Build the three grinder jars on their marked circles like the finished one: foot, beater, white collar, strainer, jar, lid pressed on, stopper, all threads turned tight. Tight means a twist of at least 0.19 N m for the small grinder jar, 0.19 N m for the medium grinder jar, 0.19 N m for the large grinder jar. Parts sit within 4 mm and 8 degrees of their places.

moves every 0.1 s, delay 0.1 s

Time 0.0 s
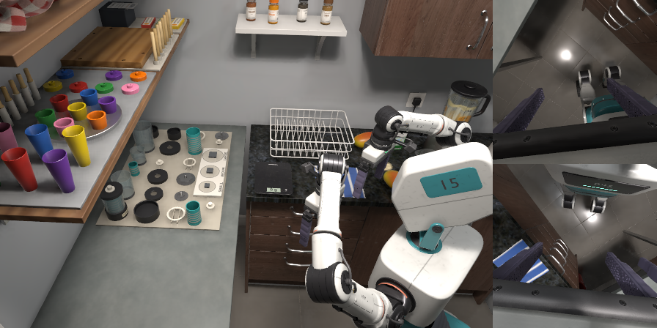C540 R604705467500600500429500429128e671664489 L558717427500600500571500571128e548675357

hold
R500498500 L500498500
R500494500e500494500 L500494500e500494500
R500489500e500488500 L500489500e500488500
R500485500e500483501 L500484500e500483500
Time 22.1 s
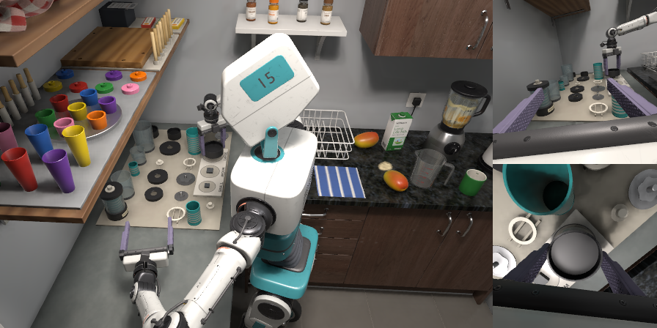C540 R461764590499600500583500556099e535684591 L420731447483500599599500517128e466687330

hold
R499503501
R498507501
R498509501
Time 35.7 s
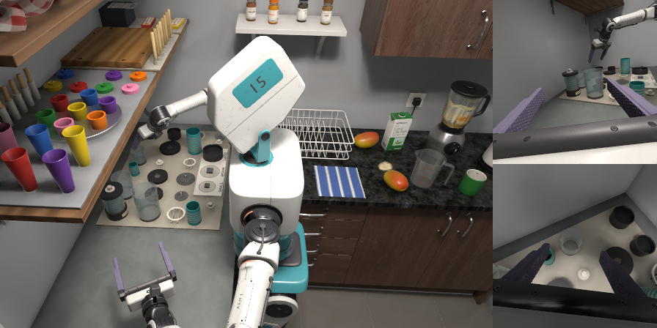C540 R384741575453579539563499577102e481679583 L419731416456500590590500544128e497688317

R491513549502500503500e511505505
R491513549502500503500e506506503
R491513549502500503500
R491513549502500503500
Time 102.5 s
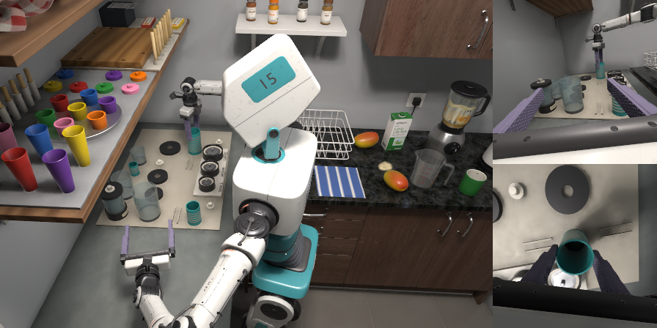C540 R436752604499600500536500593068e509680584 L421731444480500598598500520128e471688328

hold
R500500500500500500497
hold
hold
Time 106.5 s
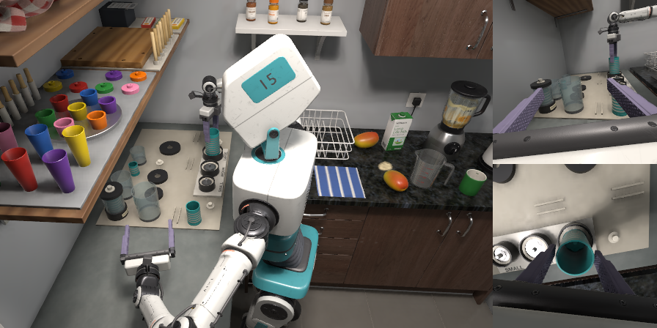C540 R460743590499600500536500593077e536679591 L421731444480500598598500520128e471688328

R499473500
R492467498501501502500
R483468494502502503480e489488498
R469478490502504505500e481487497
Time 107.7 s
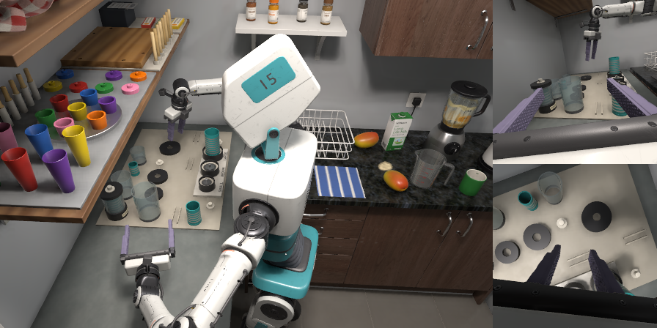C540 R418734576477596515553500585057e509672583 L421731444480500598598500520128e471688328

R454518486505506508500
R454518486505506508500
R454519486505506507500
R455519486506506507500e464508470
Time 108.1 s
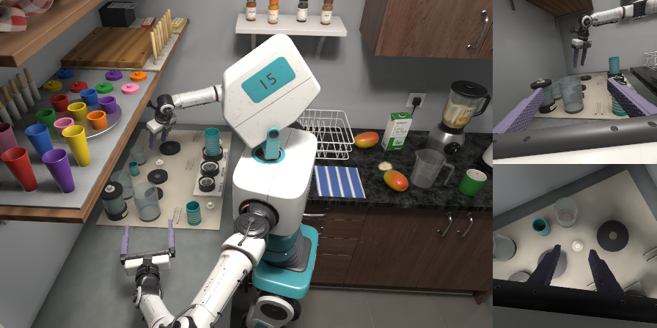C540 R397742569468592524561500579057e493675574 L421731444480500598598500520128e471688328

R456519486506506507500
R457519487506505507500
R460520488506505506500
R469518491505504505500
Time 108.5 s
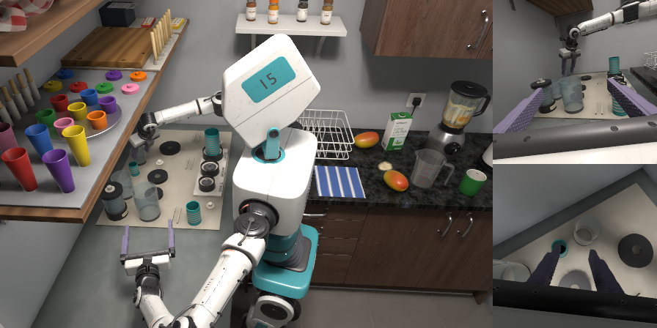C540 R378751562463586535568500573057e477680559 L421731444480500598598500520128e471688328

R479515494504503504500
R489509498
hold
hold
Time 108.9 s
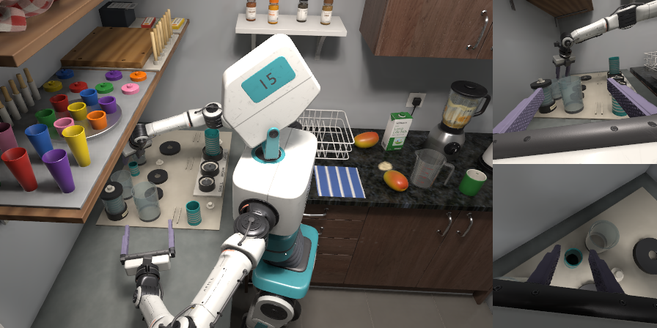C540 R370756560461583540571499571057e469686546 L421731444480500598598500520128e471688328

hold
hold
R498510501500499500500
R497519502499498500500
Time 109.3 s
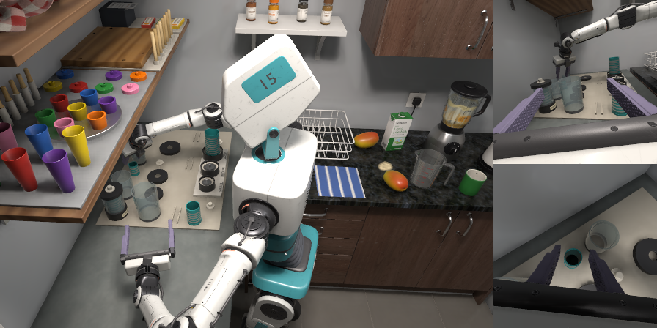C540 R370756560460583540571500571057e470686546 L421731444480500598598500520128e471688328

R499522501
R500520501
R500516500
R500511500500500500480
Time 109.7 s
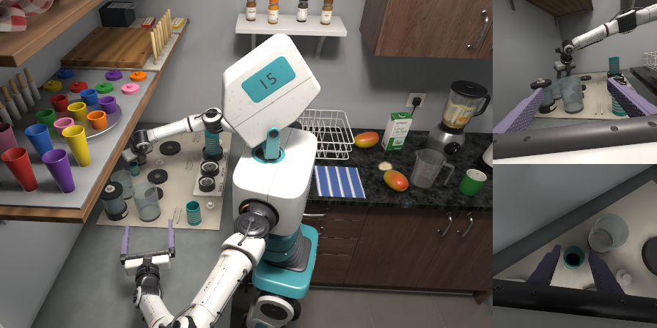C540 R370765561460583539570500572057e469691545 L421731444480500598598500520128e471688328

R500505500
R500501500500502500500
R500500500
hold
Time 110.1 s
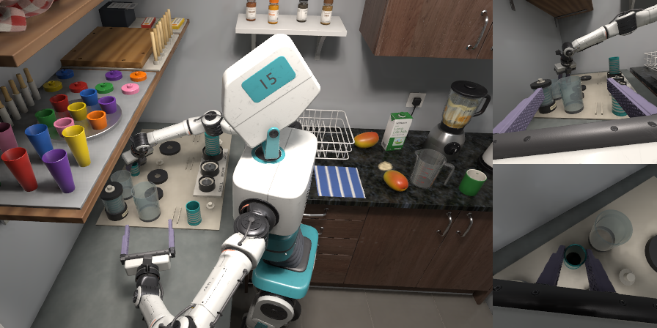C540 R369767560460583539571500571040e469693543 L421731444480500598598500520128e471688328

hold
hold
hold
R505487499500501500500
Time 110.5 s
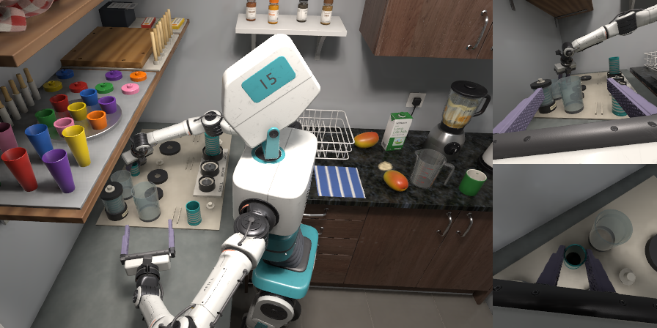C540 R369767561460583539571500571040e469693543 L421731444480500598598500520128e471688328

R513474497500503500500
R527470493500506500500
R542475488500509500500
R550480486500511500500
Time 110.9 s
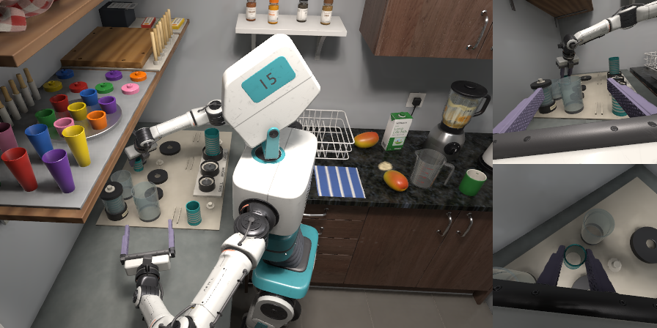C540 R378757558462583542575501566040e472686551 L421731444480500598598500520128e471688328

R552485486500511499500e517478521
R553488486499511498500
R554490485499512498500
R554491485500512499500
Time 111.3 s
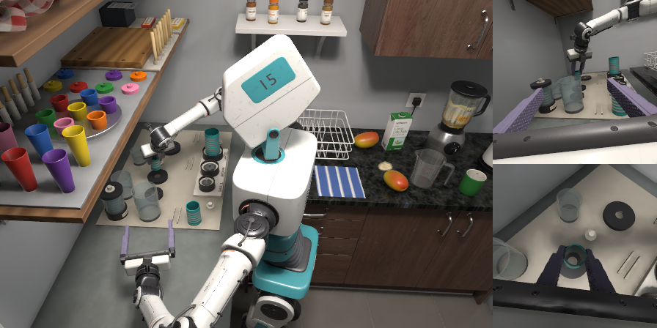C540 R401750552469583547585501553040e480676562 L421731444480500598598500520128e471688328

R554492485500511499500
R555493484500511499500
R555494484500512499500
R555496484499512499500e505494503
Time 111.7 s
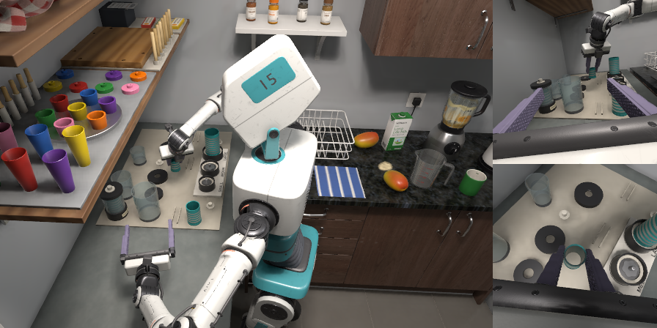C540 R426747546477582552592502538040e486673568 L421731444480500598598500520128e471688328

R554497484499512499500e503493501
R553501485500511499500e500490497
R549506486500510498500e497486493
R537512489500508498500e495490493
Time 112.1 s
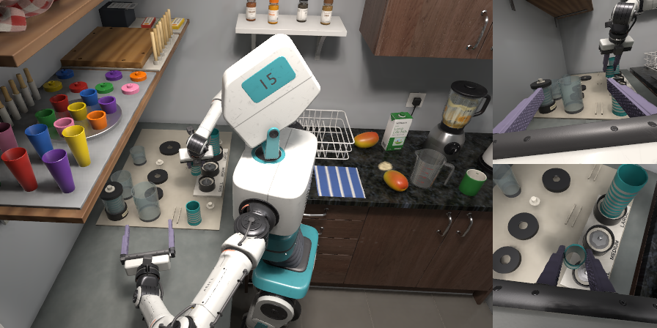C540 R449746540486583554597502523040e488670569 L421731444480500598598500520128e471688328

R522517493499506499500e494500494
R510515496e495504496
R503510499
hold
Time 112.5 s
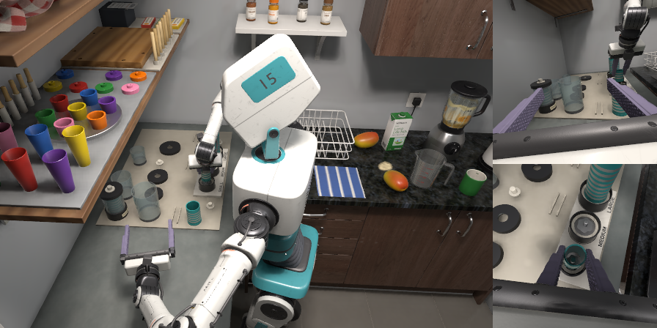C540 R458752537490583555599501516040e486668567 L421731444480500598598500520128e471688328

hold
hold
R500504499
R500508499
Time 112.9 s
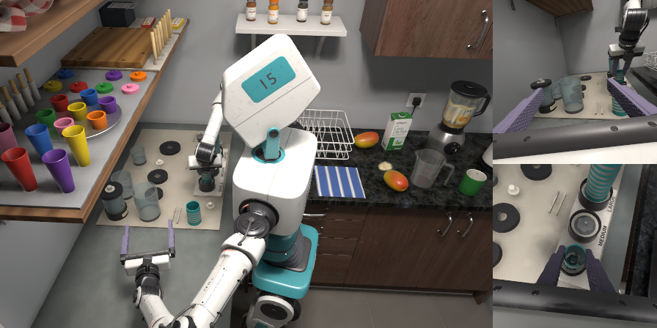C540 R458753537491583555599501516040e486669567 L421731444480500598598500520128e471688328

R500511500
R500511500
R500509500
R500506500
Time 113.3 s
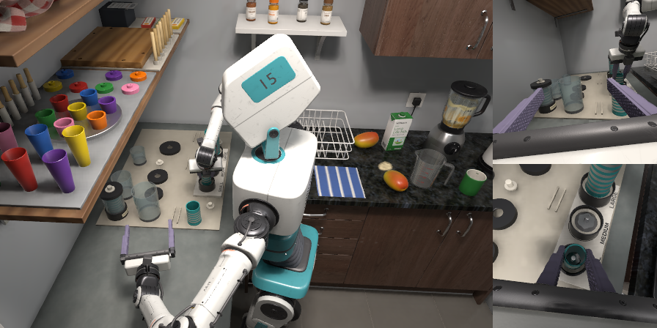C540 R458758537491583555599501516040e485672566 L421731444480500598598500520128e471688328

R500503500
hold
hold
R500501500500500500510
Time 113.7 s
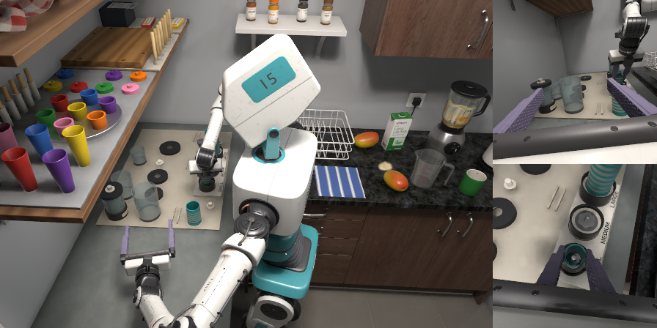C540 R458758537491583555599501516040e484672566 L421731444480500598598500520128e471688328

R500501500500500500509
hold
R500500501
hold
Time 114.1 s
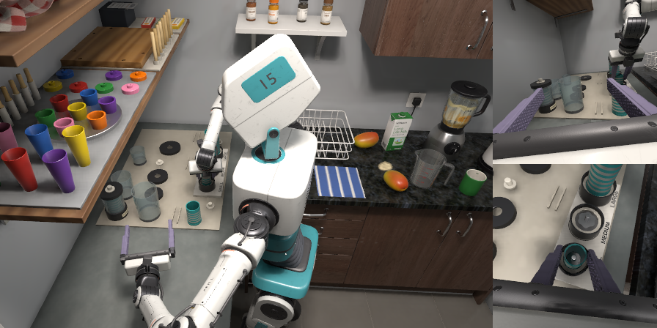C540 R458759537491583555599500516049e484673566 L421731444480500598598500520128e471688328

hold
hold
hold
R500487500
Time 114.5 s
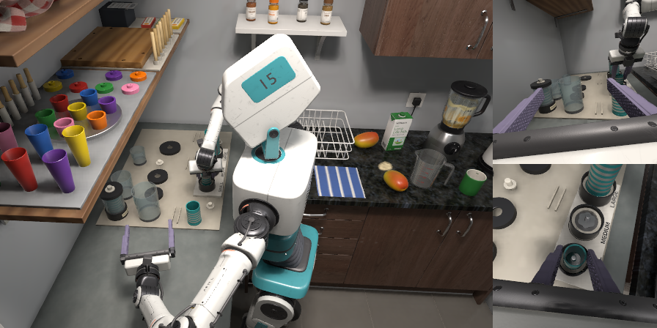C540 R458758537491583555599500516049e484672566 L421731444480500598598500520128e471688328

R500473499499500500500
R499463495497499500500
R498460488494498499522
R496468475490497497500e507481500
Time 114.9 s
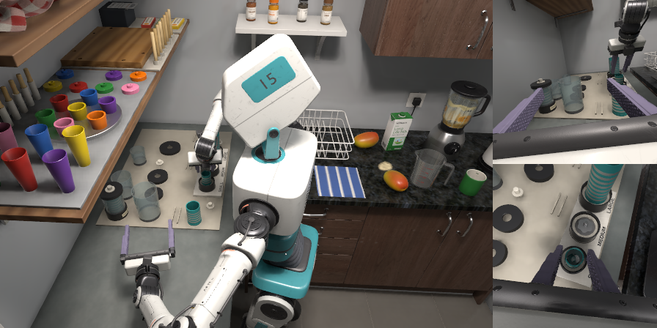C540 R458746535490585552599501517049e487667568 L421731444480500598598500520128e471688328

R493480462487495497500
R492493454486494497500
R492504451485495496500
R492511450484495495500
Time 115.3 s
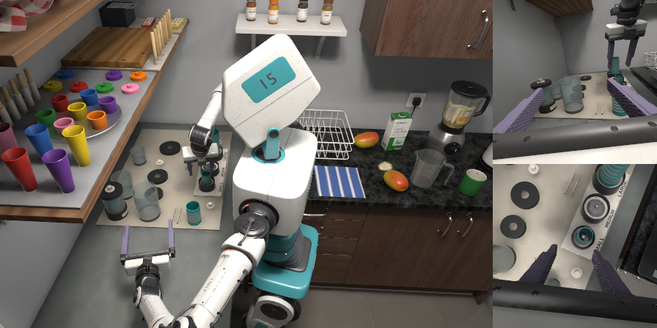C540 R455739518491594534597500524071e487662566 L421731444480500598598500520128e471688328

R492514450484494496500
R492516452484494496500
R493517455486495496500
R495517466489496497500
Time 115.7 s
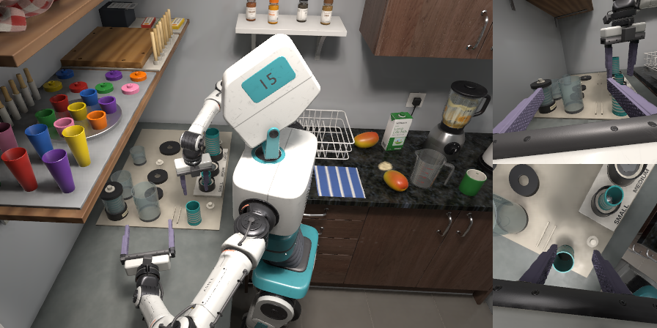C540 R452745496497599510595499532071e480669560 L421731444480500598598500520128e471688328

R497515477492497498500
R498509489495499499500
hold
R500500500
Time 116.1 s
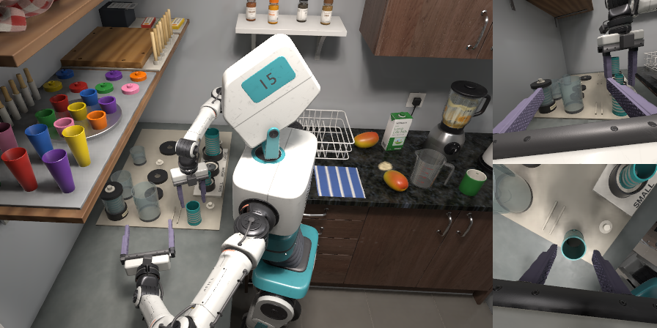C540 R451750488500600500594500535071e477675557 L421731444480500598598500520128e471688328

hold
hold
hold
R498508501e499500498
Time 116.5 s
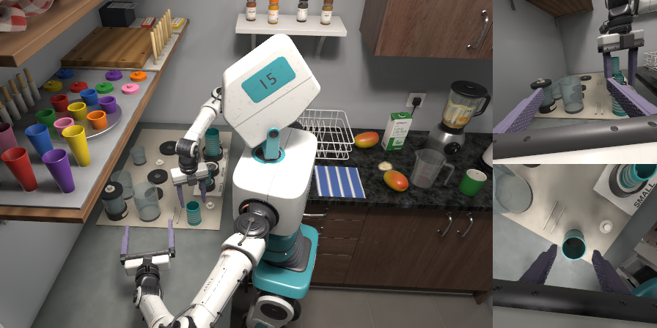C540 R451750488500600500594500535071e477675558 L421731444480500598598500520128e471688328

R497516501500501500500
R498518501500502500500
R500518500
R500515500
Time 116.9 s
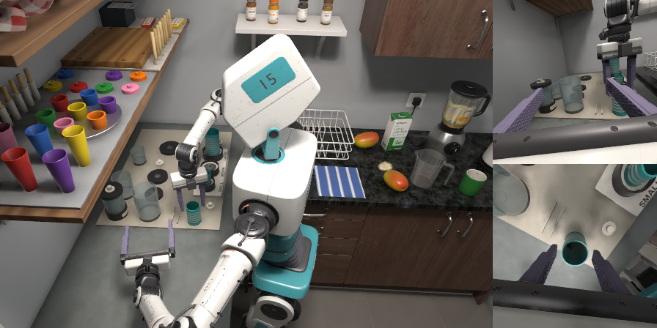C540 R450757488500600500594500534071e476677557 L421731444480500598598500520128e471688328

R500510500500499500480
R500505500500498500500
R500501500500498500500
hold
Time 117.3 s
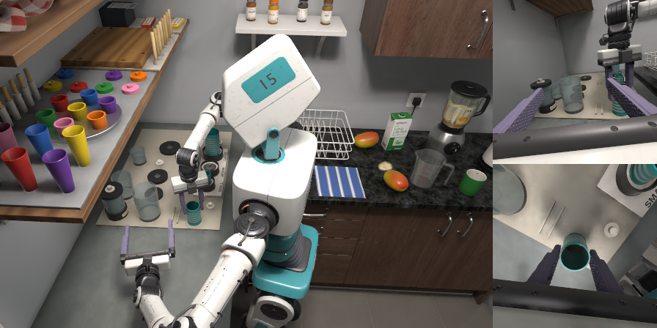C540 R450760488500600500594500535054e476680557 L421731444480500598598500520128e471688328

hold
hold
hold
hold
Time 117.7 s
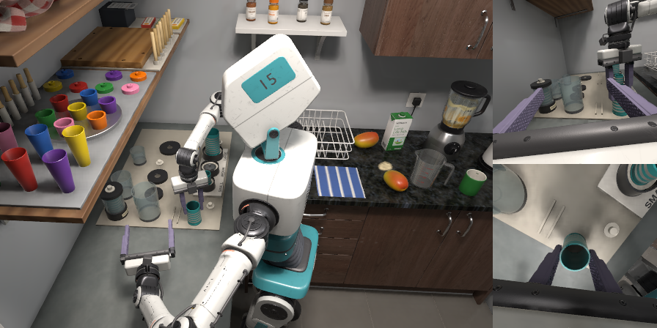C540 R450760488500600500593500536054e476680557 L421731444480500598598500520128e471688328

R500486501500498500500
R500472503500496500500
R501462508500493500500
R502457514500490500500
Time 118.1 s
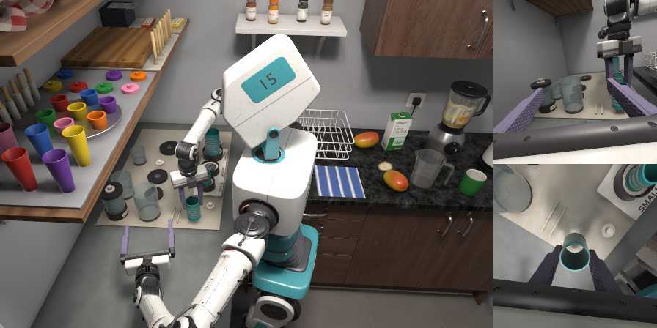C540 R450752489500600500592500540054e477676558 L421731444480500598598500520128e471688328

R504458524500488500500
R505464533500486500500
R506472540500484500500
R506480544501484499500
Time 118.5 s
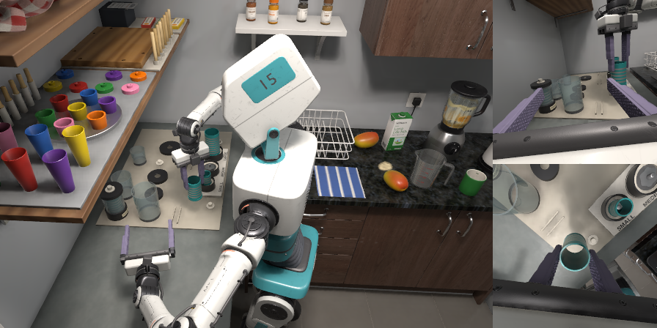C540 R452735501499600500582501558054e485669566 L421731444480500598598500520128e471688328

R506487546501483499500
R507492547500482500500
R507495547500482500500
R507498548501483500500e534504518
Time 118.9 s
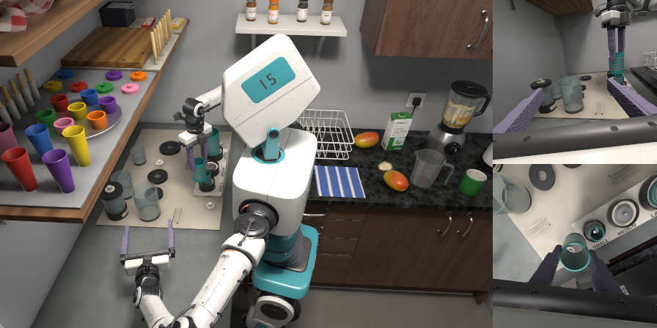C540 R454729522500600500564501577054e500670578 L421731444480500598598500520128e471688328

R506500547501483500500
R506502547501482500500
R507507547501482499500
R507512546501483499500
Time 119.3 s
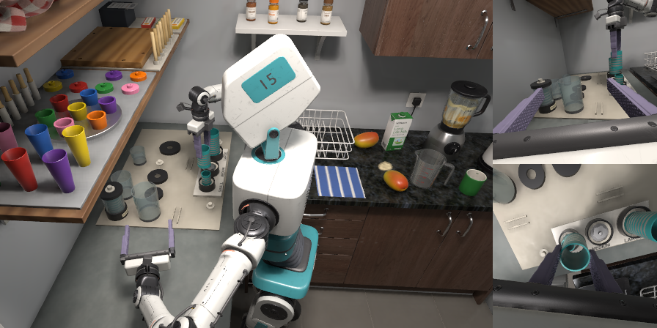C540 R457730543500600500541500591054e515673586 L421731444480500598598500520128e471688328

R506519542501484500500
R505526534501486500500
R502528521500490500500
R501525509500494500500
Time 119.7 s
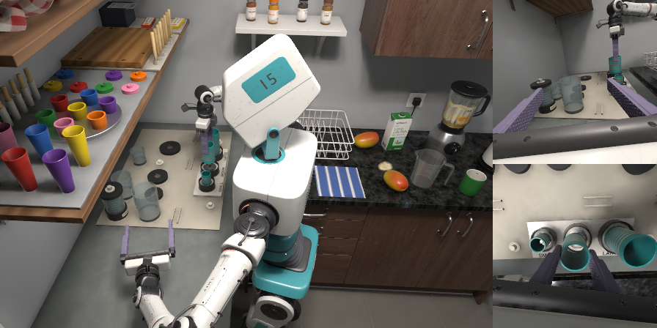C540 R459739560500600500519500598054e527679590 L421731444480500598598500520128e471688328

R500517503501497500500
R500509500
R500503499
hold
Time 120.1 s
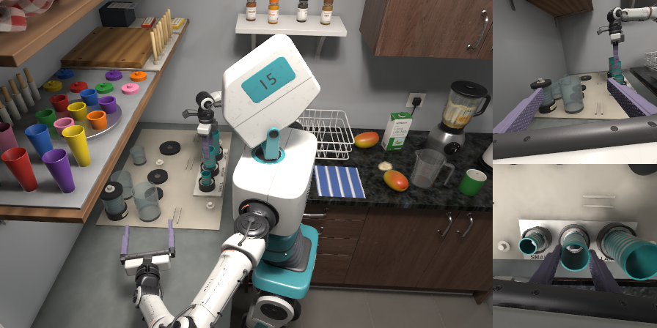C540 R459746561500600501515499599054e528682590 L421731444480500598598500520128e471688328

R500500500
hold
R500501500
R500504499
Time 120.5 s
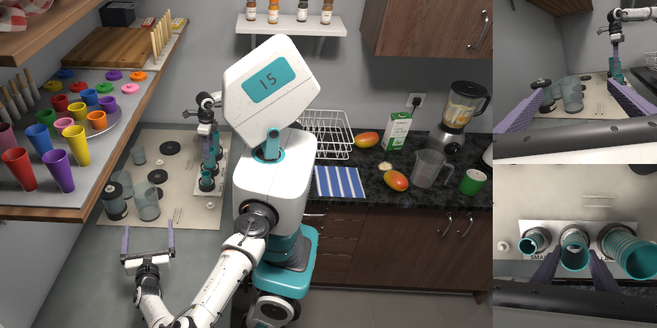C540 R459746561500600501515499599054e528682590 L421731444480500598598500520128e471688328

R500508499
R500510499
R500510500
R500508500
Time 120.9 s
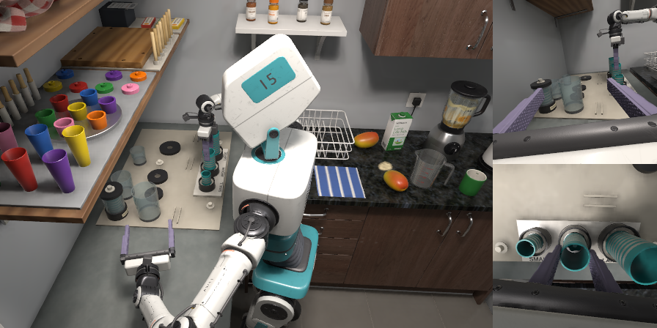C540 R459749561500600501515499599054e528683590 L421731444480500598598500520128e471688328

R500507500
R500504500500500501500
hold
hold
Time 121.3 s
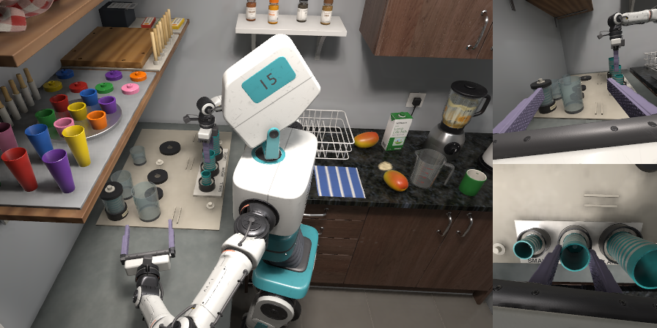C540 R459751561500600501515499599054e528683590 L421731444480500598598500520128e471688328

R500501500500500500509
R500500500
hold
hold
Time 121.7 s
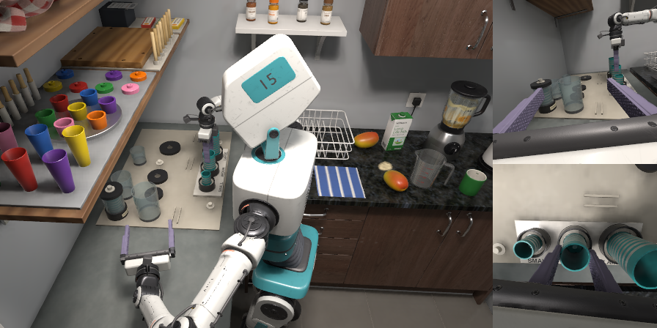C540 R459751561500600501515499599054e528683590 L421731444480500598598500520128e471688328

hold
hold
hold
hold
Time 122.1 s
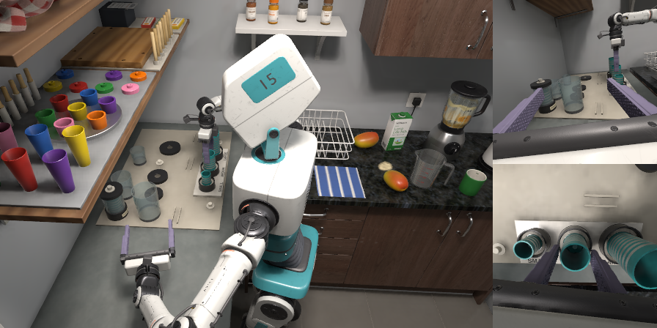C540 R459752561500600501515499599063e528683590 L421731444480500598598500520128e471688328

R500486500e499492499
R498471501
R490464502500501502500
R479465504501502504523
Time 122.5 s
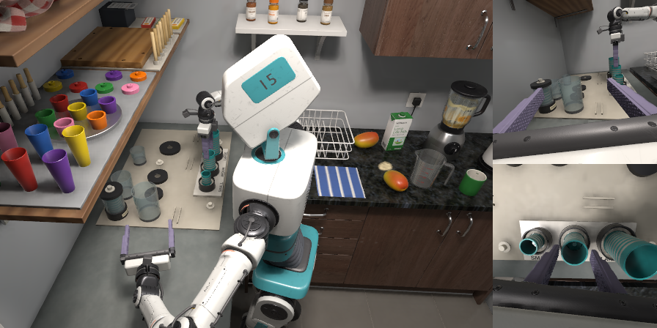C540 R458743561499600501516499599063e528681590 L421731444480500598598500520128e471688328

R465474508501503507500
R453486511501503509500
R447496513502503510500
R446503513503503510500
